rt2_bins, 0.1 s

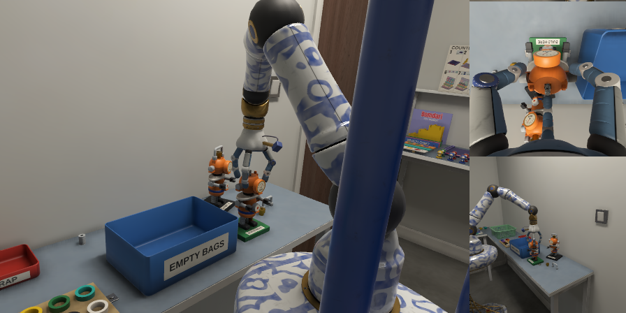R 521 -62 968, 0 0 -100, 22 98 -1, 77, tips 0 -46 147, 40 23 146, -40 23 147. Base. Camera -282 422 1305, 85 -45 -28, -46 -89 6

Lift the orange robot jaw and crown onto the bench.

0 128 128 125 128 128 128 134 128 128 128 128 128 128 128 128 128 128 128 128
